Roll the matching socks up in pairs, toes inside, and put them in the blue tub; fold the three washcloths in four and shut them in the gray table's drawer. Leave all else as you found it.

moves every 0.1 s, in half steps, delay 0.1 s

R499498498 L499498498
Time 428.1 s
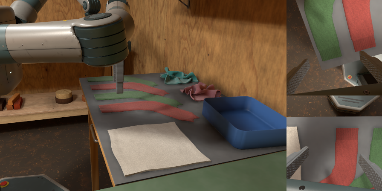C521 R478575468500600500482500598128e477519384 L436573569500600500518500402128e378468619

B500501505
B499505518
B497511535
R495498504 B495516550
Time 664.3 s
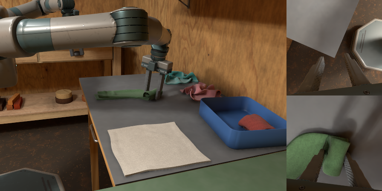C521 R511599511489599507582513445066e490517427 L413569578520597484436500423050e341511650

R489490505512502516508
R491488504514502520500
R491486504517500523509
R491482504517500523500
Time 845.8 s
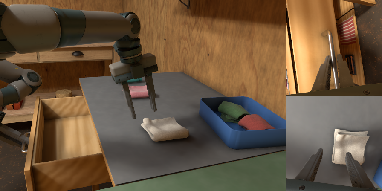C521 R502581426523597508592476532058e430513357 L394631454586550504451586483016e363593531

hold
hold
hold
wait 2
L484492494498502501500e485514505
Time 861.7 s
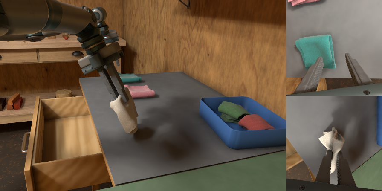C521 R484574429545588487585453476013e428503357 L460582568523597508408524469057e362536565

R443498491500538500500
R444498493500536500506
R444498493500536500500
R446500492500536500500
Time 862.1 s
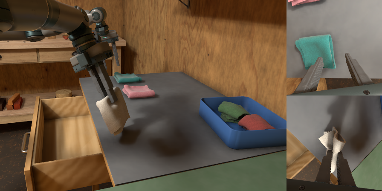C521 R475574428542588478578453459013e428502360 L460582568523597508408524469057e362536565

R445500490500536500500
R443500491498536501500e501490530
R445498490498538501500
R445498490500538500500
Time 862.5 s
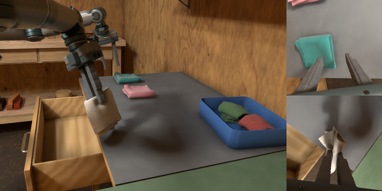C521 R466575427537588470568453444013e428501364 L460582568523597508408524469057e362536565

R444500489500538500500
R443500487500536500500
R443502487501536502500e499488521
R441504488501536502500e494476520
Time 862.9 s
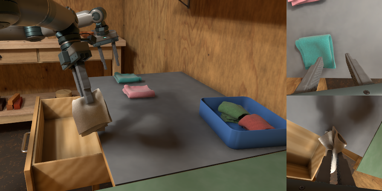C521 R457575425530588464555453431013e428500366 L460582568523597508408524469057e362536565

R436512486500538500500e496482520
R432524485500538500500e499496518
R435536484500538500506
R444546484501536502500
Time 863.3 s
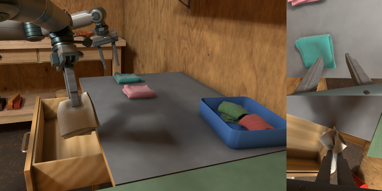C521 R447578423522588458539453421013e427497369 L460582568523597508408524469057e362536565

R461552487499528503500
R477554493498518501500
R489556496
R496558495
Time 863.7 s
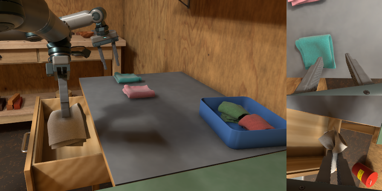C521 R442587422515588455529453417012e429502371 L460582568523597508408524469057e362536565

R497562495
R499566494
R499570494
R500576496499500498500
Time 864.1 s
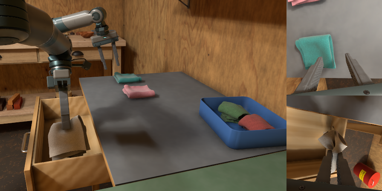C521 R442598421515588455529452417012e430509371 L460582568523597508408524469057e362536565

R497580495
R499578494e508550518
R497556495e505532511
R498530496
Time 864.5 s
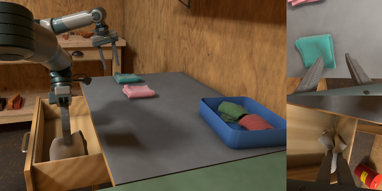C521 R442611420516587454529451417012e432516373 L460582568523597508408524469057e362536565

hold
hold
hold
hold
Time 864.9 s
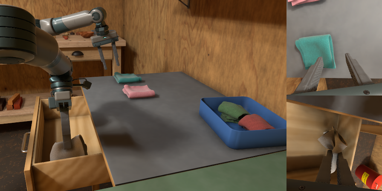C521 R442612420516588455529452417012e432517374 L460582568523597508408524469057e362536565

hold
hold
R496512506497502499500
R495524513
R491536519
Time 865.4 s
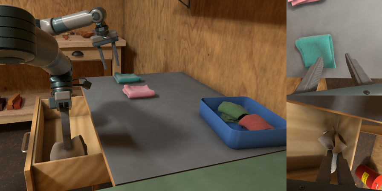C521 R442613421516587454528451417012e432518375 L460581568523597508408524469057e362536565

R490538522497500499500
R489536525
R489532525
R488530527
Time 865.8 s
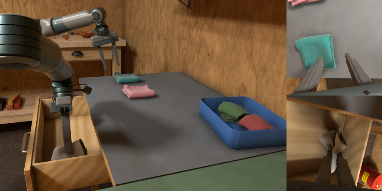C521 R441619425516587453528450418012e432523381 L460582568523597508408524469057e362536565

R488530527502500499500
R487530530504500500500
R487530530509500500500
R489528529512500501500
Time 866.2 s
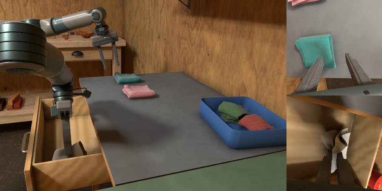C521 R439624429516587453528451418012e432527385 L460582568523597508408524469057e362536565

R488528527512500503500
R490526522516500506500
R492526517519500507500
R494522511520500506500
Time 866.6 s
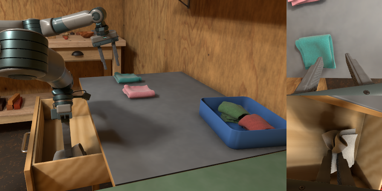C521 R437629434514590460529457415012e432530384 L460582568523597508408524469057e362536565

R495520509520500506500
R496512506
R497506503508500503500
R498500501
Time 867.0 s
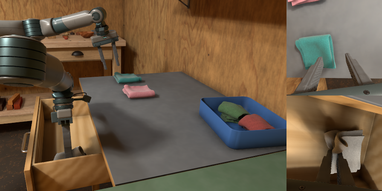C521 R437632436511594469531467411012e433532380 L460582568523597508408524469057e362536565

hold
hold
R498498501505500502500
R496498502508500503510
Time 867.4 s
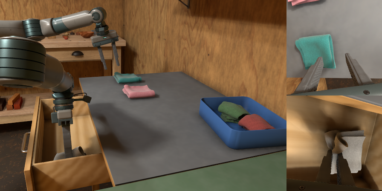C521 R437632436511595469531468411012e433532379 L460582568523597508408524469057e362536565

R497496503511500504505
R495496504512500503504
R496496506513500505500
R496496506513500505508
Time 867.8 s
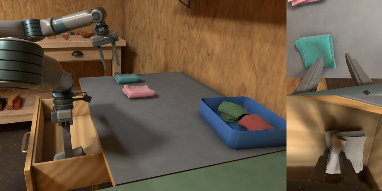C521 R436632437509597475531474409027e433532375 L460582568523597508408524469057e362536565

R496494506513500505500
R496494506515500504508
R495494509518500505500
R493494510519500507507
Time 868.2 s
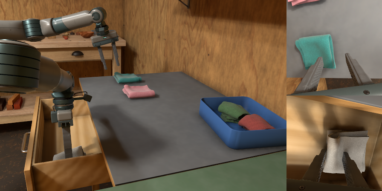C521 R436632438506598484532482407043e433533370 L460582568523597508408524469057e362536565

R495492509519500509500
R495492509519500509500
R497492508
hold
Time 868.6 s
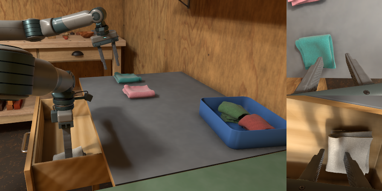C521 R435631440502600494533493406050e432534364 L460582568523597508408524469057e362536565

hold
R497498499502500499500
hold
hold
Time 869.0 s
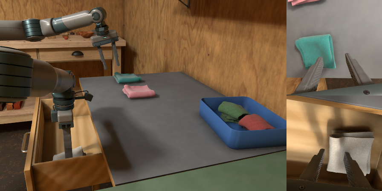C521 R435630440502600495533495406050e432534363 L460582568523597508408524469057e362536565

hold
R499480498e501484502
R501462497 Le506496495
R502444495
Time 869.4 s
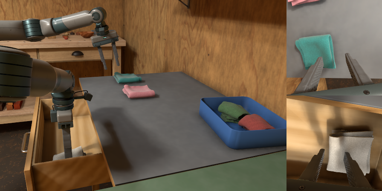C521 R435628440502600495533495406050e432532363 L460582568523597508408524469057e362536565

R500438491
R500432487
R502426481501500502500
R505418473
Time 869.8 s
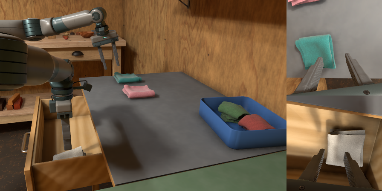C521 R436618438502600495533495406050e431526360 L460582568523597508408524469057e361535566

R506414464503500501500
R507408457
R506408455
R504432465
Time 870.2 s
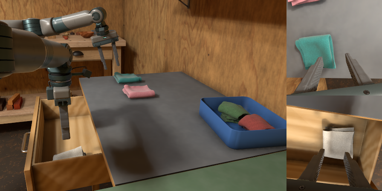C521 R437603432502600497533496406050e429518351 L460582568523597508408524469057e361535566

hold
hold
R499496498
hold
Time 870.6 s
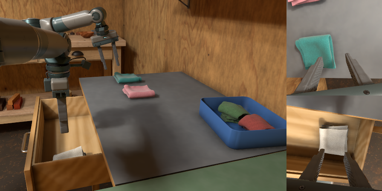C521 R438599430501600497533496406050e428516348 L460582568523597508408524469057e361535566

hold
R504482476 L507506501
R510464451503500501500e483482455 L520514504
R515452432 L527522505499500503500
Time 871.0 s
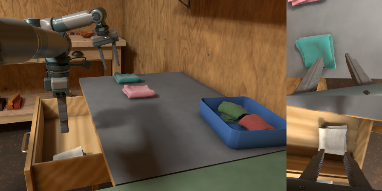C521 R438597427501600497533496406050e427515346 L461583568523597507408524469057e363536564

R516450424 L527524505
R515454423 L523524502
R516458420 L520526504
R514464421501500502500 L517526503
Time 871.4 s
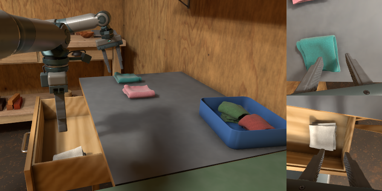C521 R441589415501600498533498406050e422512333 L466587569521597507408522469057e367536559

R515468418 L513526505500500500500
R514472416503500501500 L510526502
R514474416 L508526503
R513478414e461504434 L508526503
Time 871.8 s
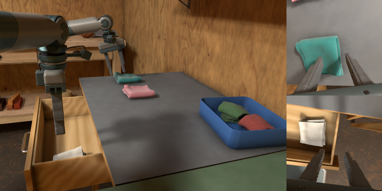C521 R444585401500600499533499406050e416512321 L468592570521598507408522469057e370537556

R513480414e461504441 L505526502500500500500
R514482412500502500500e460506442 L503526503
R513486414e461512443 L501524502
R509490439501500502500e471506461 L501516502
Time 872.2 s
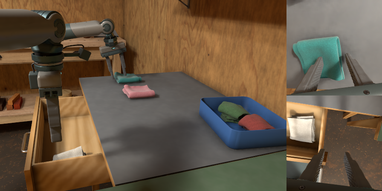C521 R446582387500600500532500405050e409513310 L469596570521598507408522469057e371539554

R505494467e488504484 L498508501
R499496489500500500500
hold
hold
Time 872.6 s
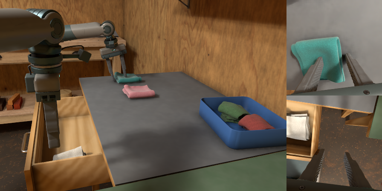C521 R447581383500600500532500405050e406514307 L470598570521598507408522469057e371539554

hold
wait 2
R497498503
hold
hold
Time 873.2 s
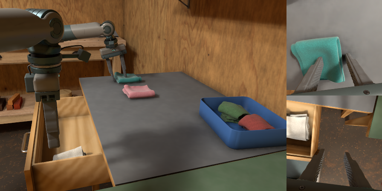C521 R447581383500600500532500405050e406514307 L470597570521598507408522469057e371540554

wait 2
L497506499
L497510499500500500494
L497512499
L500506500501500497495
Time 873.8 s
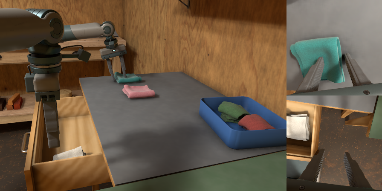C521 R447581383500600500532500405050e406514307 L470599570521598507408522469051e371540554

L503502501
L503500503502500495495
L505498502502500495500
L503498503502500495495
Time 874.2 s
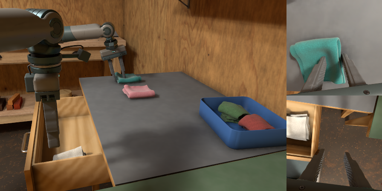C521 R447581383500600500532500405050e406514307 L471599570522597508408524469041e371541555

L503498503502500495500
L503500503502500495495
L503498503501500493500
L503500503501500493495
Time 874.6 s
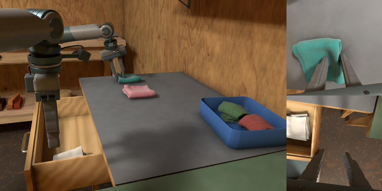C521 R447581383500600500532500405050e406514307 L472599571525596509409527469031e369542556

L503498503
L503500503501500497496
L503498503501500497500
L503498501501500497497
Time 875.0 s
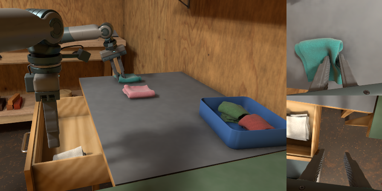C521 R447581383500600500532500405050e407514307 L472599571528596509410529469022e369542557

hold
hold
hold
L498500501500500500495
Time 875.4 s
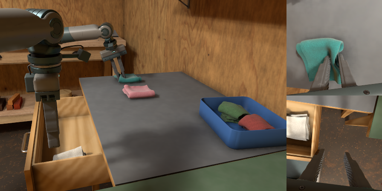C521 R447581383500600500532500405050e407514308 L473599571529595510410530469020e369542557

hold
L498500501500500500495
hold
L498500501499500498496
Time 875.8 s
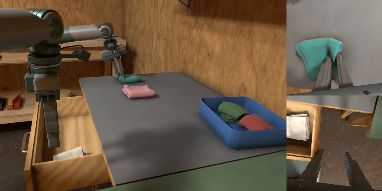C521 R447581383500600500532500405050e406514308 L473598571529595510410530469013e369542557

hold
hold
hold
L498490501500500500497
L498480501
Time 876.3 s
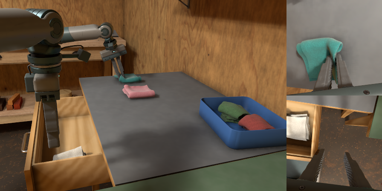C521 R447581383500600500532500405050e406514308 L473598571529595509410531469011e369542557

L498470501500500500497
L496464500
L496458500
L495454498
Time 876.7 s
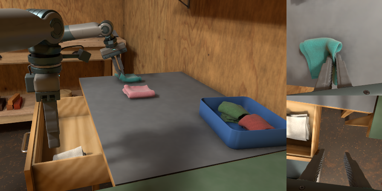C521 R447581383500600500532500405050e406514307 L473594571529595509410530469010e369540557

L495454498
L494454496501500502500
L493450494
L492448493
